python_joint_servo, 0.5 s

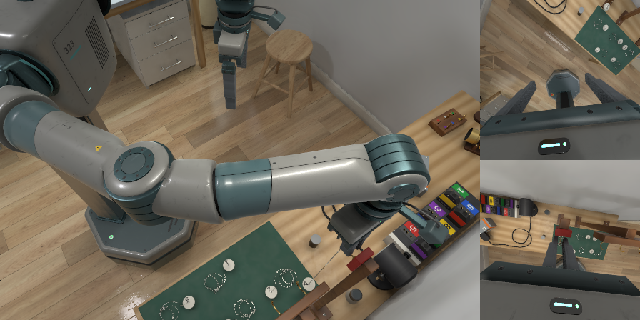R joints 104 26 -94 40 -89 97 -122, 812 -370 1219, 7 -7 -99, -71 -71 0, 12. L joints 110 14 -86 99 -70 95 -93, 522 -25 1250, 0 0 -100, 0 -100 0, 128. Torso joints 807. Camera 642 -597 1849, -10 51 -86, 98 19 -1
right.servo_j([1.808, 0.457, -1.636, 0.703, -1.556, 1.701, -2.125])
right.gripper.move(0.012)
left.servo_j([1.920, 0.237, -1.502, 1.731, -1.214, 1.662, -1.621])
left.gripper.move(0.128)
torso.move(0.807)

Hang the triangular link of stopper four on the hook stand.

right.servo_j([1.804, 0.488, -1.640, 0.784, -1.570, 1.676, -2.076])
right.gripper.move(0.010)
